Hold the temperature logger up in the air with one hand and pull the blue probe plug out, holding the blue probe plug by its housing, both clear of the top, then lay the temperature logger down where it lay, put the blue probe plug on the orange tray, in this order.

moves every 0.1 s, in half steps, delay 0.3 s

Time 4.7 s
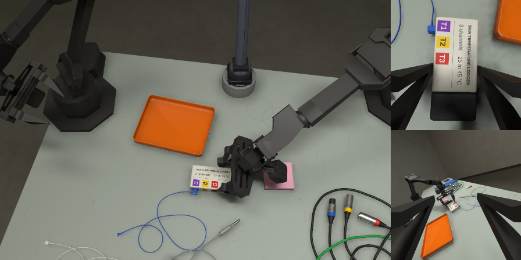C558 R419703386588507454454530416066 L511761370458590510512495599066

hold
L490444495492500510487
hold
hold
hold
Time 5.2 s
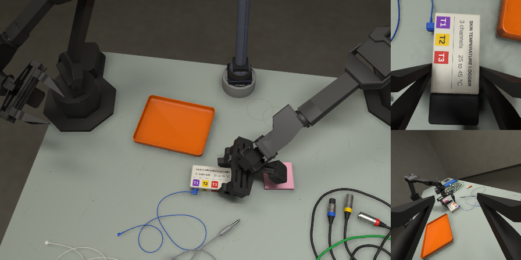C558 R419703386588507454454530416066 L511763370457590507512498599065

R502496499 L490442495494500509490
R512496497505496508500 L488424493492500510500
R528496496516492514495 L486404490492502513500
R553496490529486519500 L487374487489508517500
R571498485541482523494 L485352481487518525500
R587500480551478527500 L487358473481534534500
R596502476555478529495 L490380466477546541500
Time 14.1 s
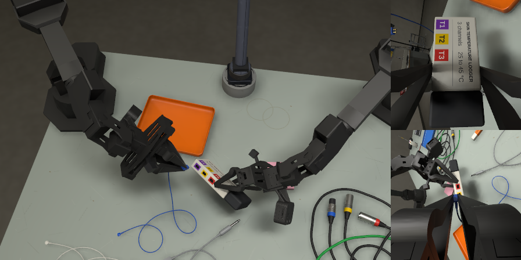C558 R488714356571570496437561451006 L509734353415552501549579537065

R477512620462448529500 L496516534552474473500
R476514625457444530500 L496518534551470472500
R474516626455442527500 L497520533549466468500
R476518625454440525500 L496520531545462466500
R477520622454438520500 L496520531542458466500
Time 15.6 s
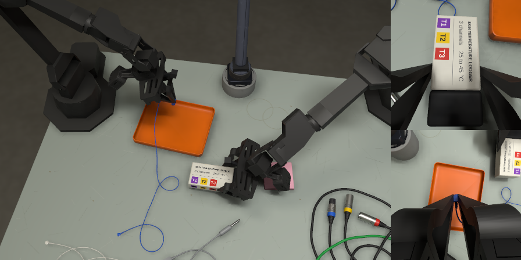C558 R477738413536593489505486401006 L511760369447584512520498598064

hold
hold
hold
hold
hold
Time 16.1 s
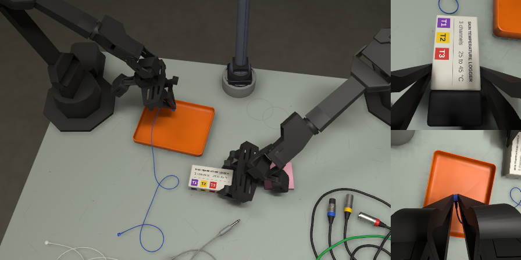C558 R477746415534593489509485402006 L510762369446583512519498598064

R498508501 L497496499498500501510
R496514500
R494524499499502503500
R493532497 L494486499498500504500
R495540496 L491448494494500506500
R498544497500500500500 L488408489490500511500
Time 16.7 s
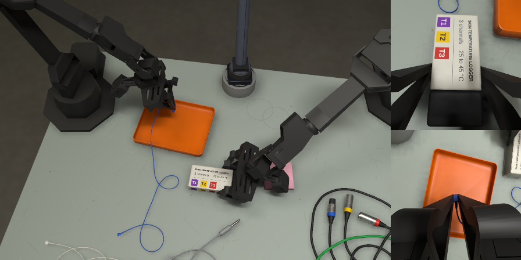C558 R476748415534593489509485402006 L511763369446583513520498598066

R498546497 L490380488
R499544498 L491356487
R497538499 L508350490493500512500
R498532501 L529356493494500509500
R498526501 L542360492
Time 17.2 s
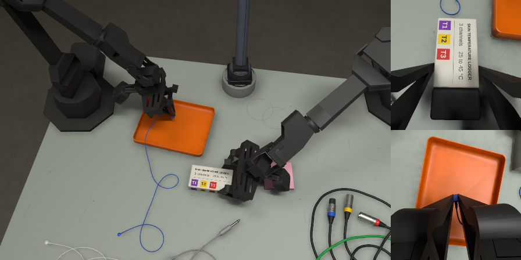C558 R476755414533594488508485401005 L511759368447584512519498598066

R500522500 L548366493
R500516500 L542384492494498506500
R500514500 L532402494
L521424496
hold
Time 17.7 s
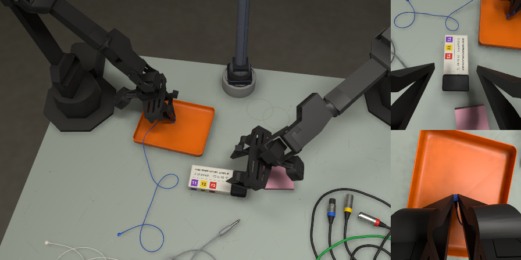C558 R475760414533594488508485401005 L517742368446583512520499598066

hold
hold
R492512503502500503516
hold
hold
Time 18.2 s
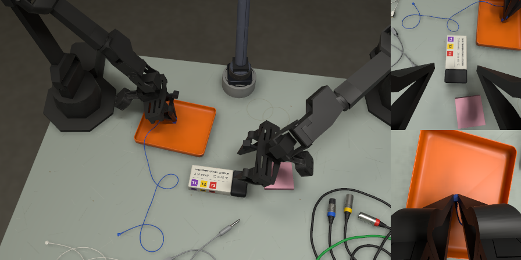C558 R476760414535593488508484402005 L520737367446584511519499598066

hold
R502498499499500498525
R509472496498500494500
R517442496495500489500
R518418495496500486500
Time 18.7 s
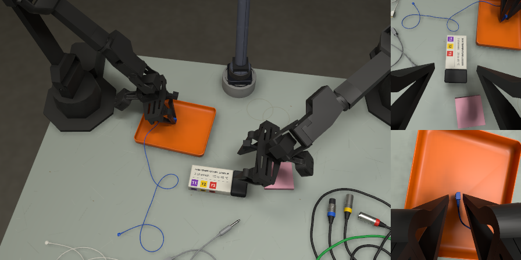C558 R475762415533594489508485401026 L520737367446584511519499598066

R518400495
R507392500
R495384503
R483382506497500492500
R477386508
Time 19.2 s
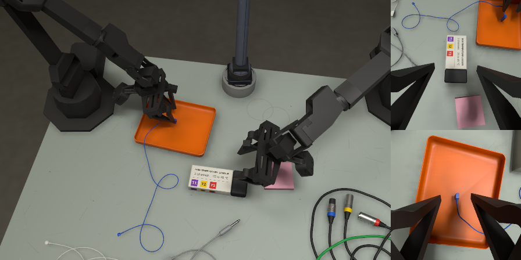C558 R476753414535593488508484402046 L520737367446584511519499598066

R479404509
R485424507
hold
R501464502
hold
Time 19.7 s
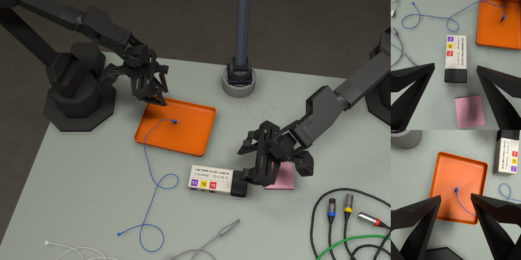C558 R471736416536593487507484402046 L520736367446584511519499598066

hold
hold
hold
hold
hold
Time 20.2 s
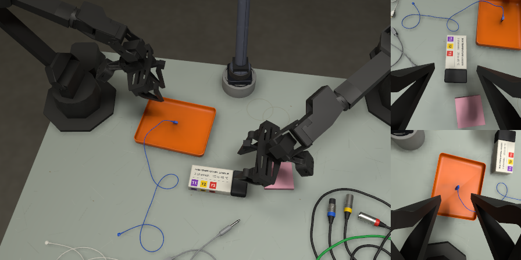C558 R470733416536593487508484402046 L520736367446584511519499598066

hold
hold
hold
hold
hold
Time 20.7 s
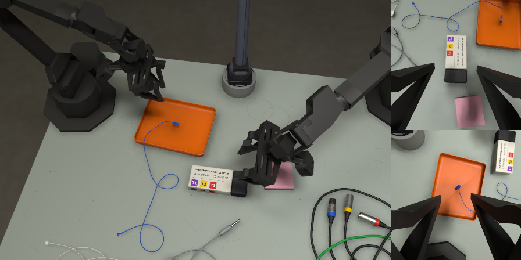C558 R470733416536593487508484402046 L520736367446584511519499598066

hold
hold
hold
hold
hold
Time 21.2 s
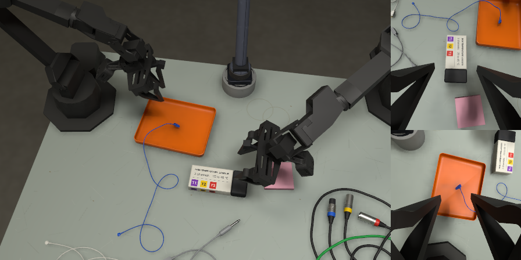C558 R470733416536593487507484402046 L520736367446584511519499598066

hold
hold
hold
hold
hold
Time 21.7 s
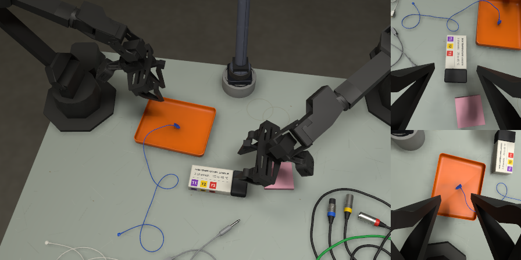C558 R470733416536593487507484402046 L520736367446584511519499598066

hold
hold
hold
hold
hold
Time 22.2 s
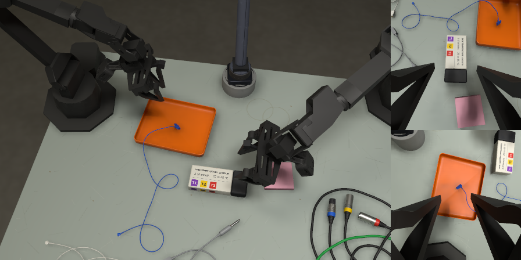C558 R470733416536593487507484402046 L520736367446584511519499598066

hold
hold
hold
hold
hold
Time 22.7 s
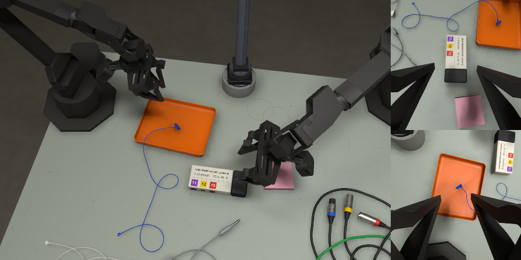C558 R470733416536592487507484402046 L520736367446584511519499598066

hold
hold
hold
hold
hold
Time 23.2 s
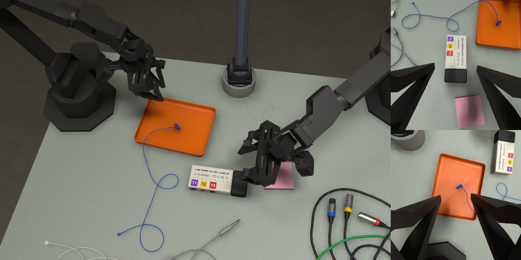C558 R470733416536592487507483402046 L520736367446584511519499598066

hold
hold
hold
hold
hold
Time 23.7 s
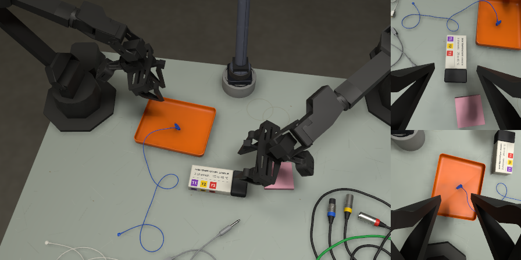C558 R470733416536592487507483402046 L520736367446584511519499598066

hold
hold
hold
hold
hold
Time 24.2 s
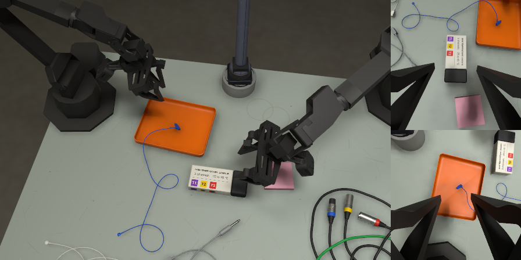C558 R470733416536592487507483402046 L520736367446584511519499598066

done
